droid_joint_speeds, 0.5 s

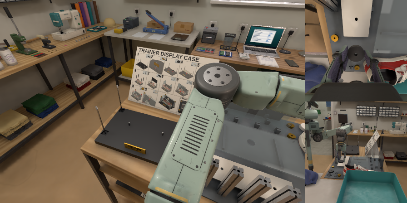R joints 24 109 87 99 70 90 -7, 349 -490 101, 0 0 -100, 90 -44 -1, 45. Torso joints 619. Base. Head -4 40. Camera 241 -5 538, 76 -5 -64, -6 -100 0

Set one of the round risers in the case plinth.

[-0.42, 0.18, -0.39, 0.11, -0.27, 0.27, 0.14, 0.70, 0.000, 0.000, 0.000, 0.000, 0.00, 0.00]
